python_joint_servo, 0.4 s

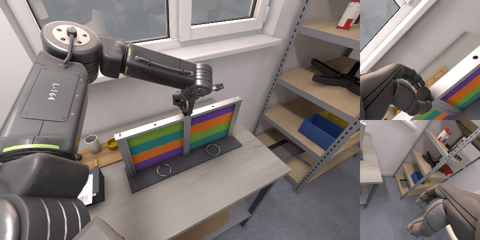R joints 105 76 -85 112 82 -75 32, 503 -333 392, 0 0 -100, 100 10 -1, 40, tips 13 12 105, 20 66 105, 5 65 105, -8 34 55, -18 33 50. L joints 117 46 -129 100 70 -82 115, 561 321 262, 0 0 -100, -49 -87 0, 31, tips 13 -17 105, 20 -61 105, 5 -61 105, -8 -34 56, -18 -32 49. Torso joints 741. Base. Head 34 41. Camera 123 48 669, 62 42 -66, 57 -82 0
right.servo_j([1.835, 1.325, -1.483, 1.951, 1.427, -1.315, 0.552])
right.gripper.move(0.040)
right.move_thumb(0.013, 0.012, 0.105)
right.move_index(0.020, 0.066, 0.105)
right.move_middle(0.005, 0.065, 0.105)
right.move_ring(-0.008, 0.034, 0.055)
right.move_little(-0.018, 0.033, 0.050)
left.servo_j([2.037, 0.803, -2.255, 1.742, 1.215, -1.424, 2.002])
left.gripper.move(0.031)
left.move_thumb(0.013, -0.017, 0.105)
left.move_index(0.020, -0.061, 0.105)
left.move_middle(0.005, -0.061, 0.105)
left.move_ring(-0.008, -0.034, 0.056)
left.move_little(-0.018, -0.032, 0.049)
torso.move(0.741)
base.move(0.000, 0.000, 0.000)
head.move(0.602, 0.722)

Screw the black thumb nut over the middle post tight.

right.servo_j([1.837, 1.324, -1.482, 1.950, 1.428, -1.317, 0.551])
right.gripper.move(0.041)
right.move_thumb(0.013, 0.013, 0.105)
right.move_little(-0.018, 0.033, 0.049)
left.servo_j([2.067, 0.823, -2.286, 1.774, 1.191, -1.362, 1.935])
left.gripper.move(0.010)
left.move_thumb(0.013, -0.023, 0.104)
left.move_index(0.020, -0.057, 0.104)
left.move_middle(0.005, -0.056, 0.105)
left.move_ring(-0.008, -0.034, 0.055)
left.move_little(-0.018, -0.033, 0.050)
torso.move(0.740)
head.move(0.601, 0.722)
